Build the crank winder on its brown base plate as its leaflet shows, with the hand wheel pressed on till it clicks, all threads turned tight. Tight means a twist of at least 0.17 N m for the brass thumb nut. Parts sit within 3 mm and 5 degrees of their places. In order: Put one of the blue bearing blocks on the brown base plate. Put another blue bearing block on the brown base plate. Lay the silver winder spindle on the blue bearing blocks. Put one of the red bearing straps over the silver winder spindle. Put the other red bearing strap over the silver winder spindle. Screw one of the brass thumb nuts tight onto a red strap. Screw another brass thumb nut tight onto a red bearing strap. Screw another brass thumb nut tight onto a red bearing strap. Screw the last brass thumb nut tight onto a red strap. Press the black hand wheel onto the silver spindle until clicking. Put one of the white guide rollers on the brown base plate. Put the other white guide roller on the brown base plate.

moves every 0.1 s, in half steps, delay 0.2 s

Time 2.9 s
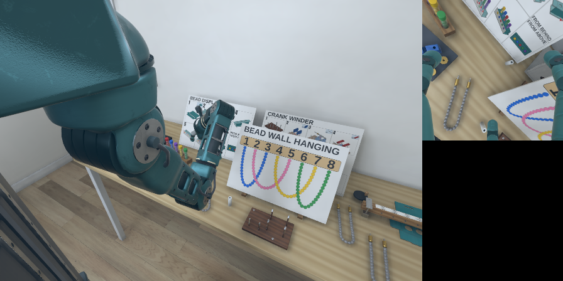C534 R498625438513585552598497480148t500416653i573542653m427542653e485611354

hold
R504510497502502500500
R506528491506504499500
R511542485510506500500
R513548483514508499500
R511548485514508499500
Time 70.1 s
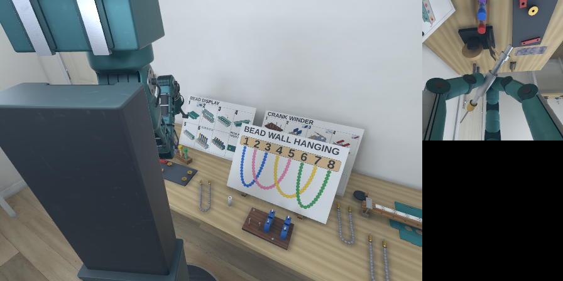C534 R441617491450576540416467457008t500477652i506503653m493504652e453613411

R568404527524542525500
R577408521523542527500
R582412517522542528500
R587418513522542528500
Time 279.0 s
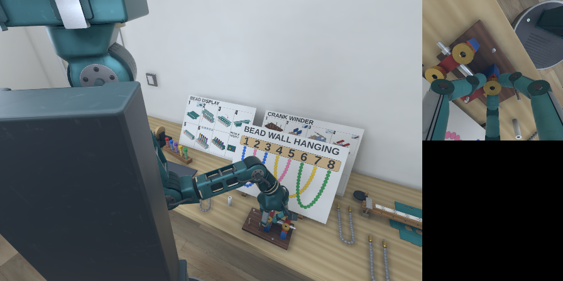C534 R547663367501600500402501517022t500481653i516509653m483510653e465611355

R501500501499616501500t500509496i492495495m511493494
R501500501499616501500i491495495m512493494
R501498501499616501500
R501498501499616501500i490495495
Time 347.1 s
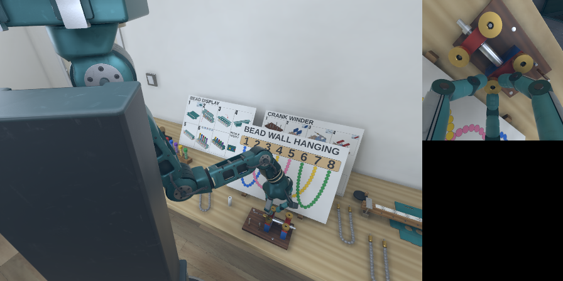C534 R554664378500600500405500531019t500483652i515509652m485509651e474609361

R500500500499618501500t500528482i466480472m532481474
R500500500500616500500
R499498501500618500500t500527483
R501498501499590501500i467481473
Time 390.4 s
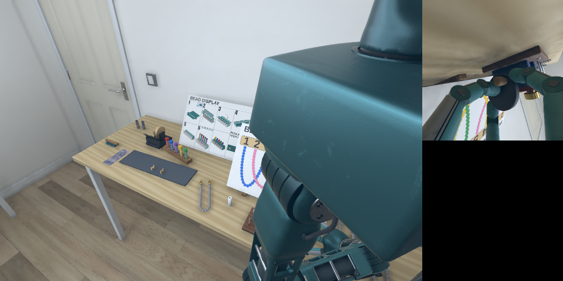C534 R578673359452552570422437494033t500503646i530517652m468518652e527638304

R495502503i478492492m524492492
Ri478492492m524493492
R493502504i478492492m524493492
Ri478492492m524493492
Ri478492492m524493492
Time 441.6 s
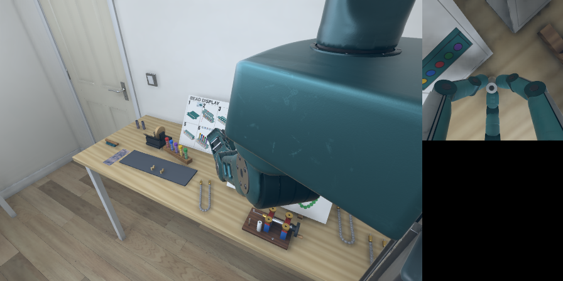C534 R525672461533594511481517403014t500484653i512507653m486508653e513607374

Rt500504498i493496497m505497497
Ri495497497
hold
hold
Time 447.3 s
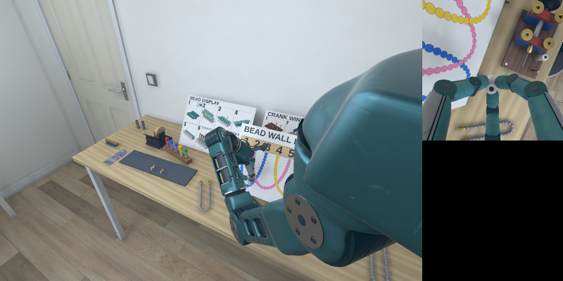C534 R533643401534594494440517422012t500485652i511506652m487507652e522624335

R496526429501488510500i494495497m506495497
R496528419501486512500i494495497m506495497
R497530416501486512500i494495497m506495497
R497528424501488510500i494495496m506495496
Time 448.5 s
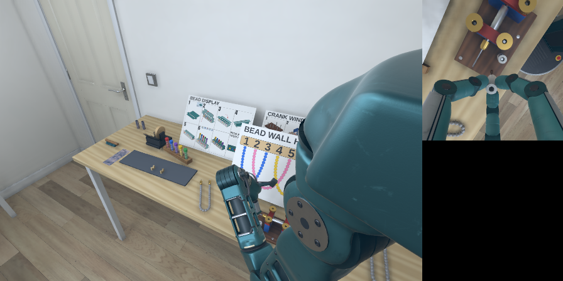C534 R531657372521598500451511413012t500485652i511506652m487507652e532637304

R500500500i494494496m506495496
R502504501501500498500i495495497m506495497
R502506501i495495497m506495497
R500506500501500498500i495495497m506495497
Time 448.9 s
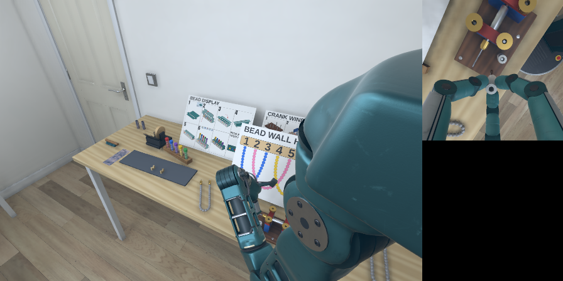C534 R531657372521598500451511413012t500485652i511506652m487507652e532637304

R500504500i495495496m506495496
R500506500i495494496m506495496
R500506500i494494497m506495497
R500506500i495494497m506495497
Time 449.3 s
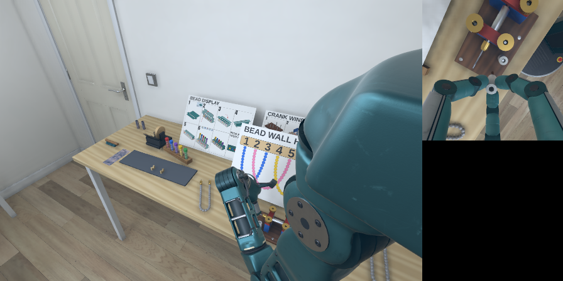C534 R531658372522597501452512413012t500485652i511506652m487507652e532637303

R500506500i495494497m506495497
R500508500i494494496m506495496
R500512500i494494496m506495496
R500516500i495494496m506495496
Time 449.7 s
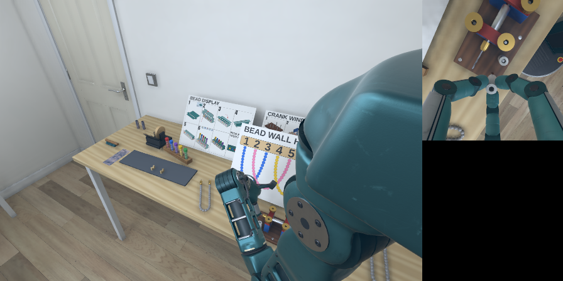C534 R531660372522597501452512413012t500485652i511506652m487507652e532637302

R500520498i495494497m506495497
R500524498i495494497m506495497
R500524500i495494497m506495497
R500522500i494494497m506495497
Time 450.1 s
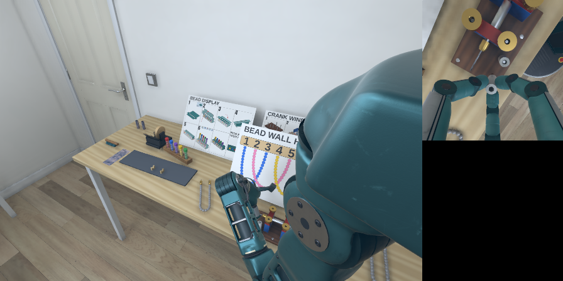C534 R531663372522597501452512413012t500485652i511506652m487507652e533637301

R500520500i494494497m506495497
R500516500i495494496m506495496
R500512500i495494496m506495496
R500508500i495494496m506495496
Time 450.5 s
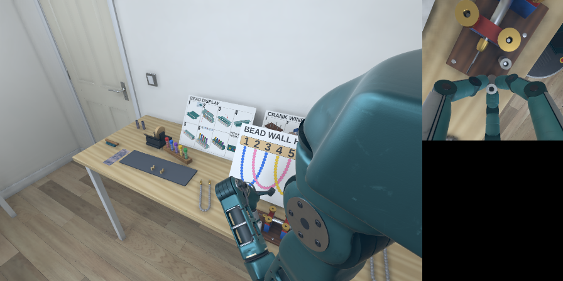C534 R531668372522597501452512413012t500485652i511506652m487507652e534637299

R500504500t500506498i495494497m506495497
Ri495494497m506495497
Ri495494497m506495497
Ri494494496m506495496
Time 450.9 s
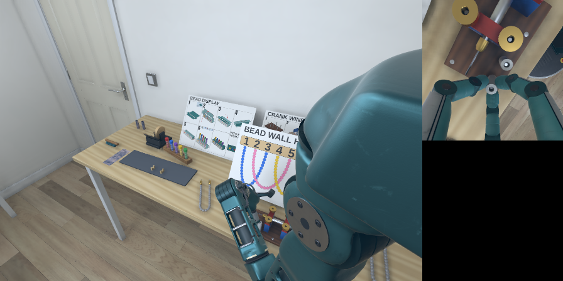C534 R531669372522597501452512413012t500485652i511506652m487507652e534637299

Ri494494496m506495496
Rt500503498i497496498m504497498
Rt500501500i499499500m501499500
Rt500499500i501500500m499500500
Rt500499500i501501500m499501500
Rt500498500i502501500m498501500
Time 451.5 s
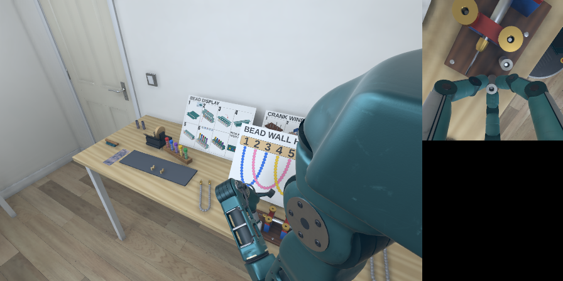C534 R531669372522597501452512413013t500484652i512507652m487508652e534637298

Rt500497500i502501500m498501500
Rt500493500i507504500m494504500
Ri507504500
hold
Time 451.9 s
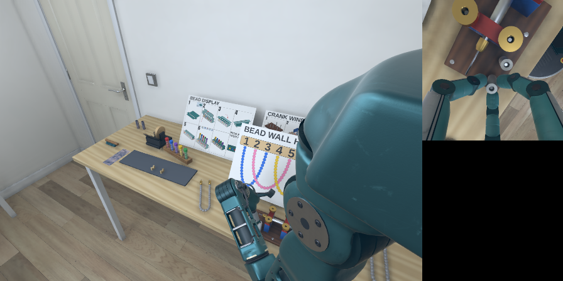C534 R531669372522597501452512413018t500481652i514508652m485509652e534637298

hold
Ri502501500
hold
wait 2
R500490500t500495500i504502500m496503500
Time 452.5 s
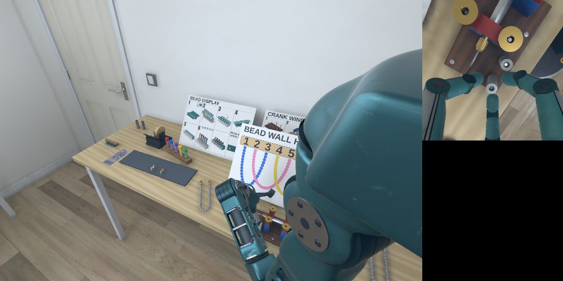C534 R531669372522597501452512413031t500476652i521512652m479512652e534637298

R500468500502500500500t500490500i509505500m491505500
R499446504511498503500t500485500i513508500m487508500
R501432510530492511500t500483500i515509500m485509500
R502428516546488517500
R501430518553488521500
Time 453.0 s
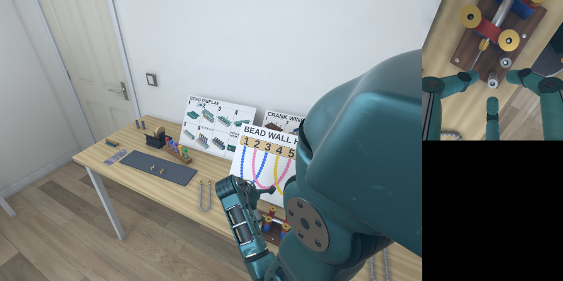C534 R531663373522598505452515414049t500467652i528516652m472516652e534637299

R500434523553488520500
R500442523548490517500
R499452521539492515500
R498462517530494511500
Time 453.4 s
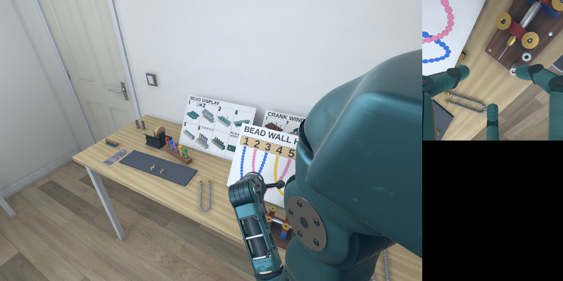C534 R531649377507592539456538419073t500455652i539522652m461522652e538638288

R501474512518496506500
R500488506509498502500
hold
R500500500
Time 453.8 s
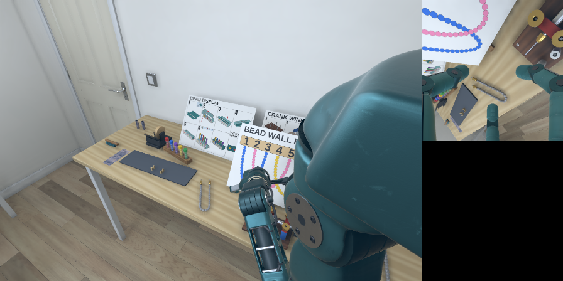C534 R531640382498581559456552427074t500455652i539522652m461522652e540637281

hold
hold
hold
hold
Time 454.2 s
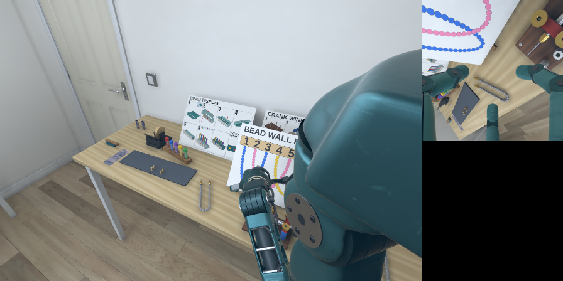C534 R531639382498580560456553427074t500455652i539522652m461522652e540637281

hold
hold
hold
hold
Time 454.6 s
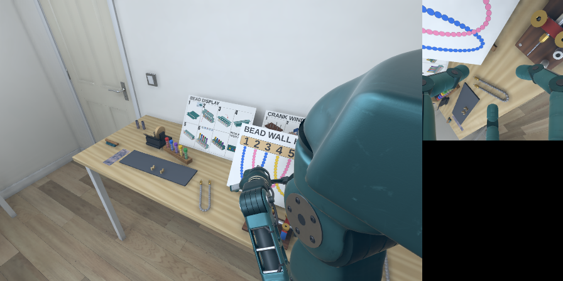C534 R531639382498580560456553427074t500455652i539522652m461522652e540637281

done
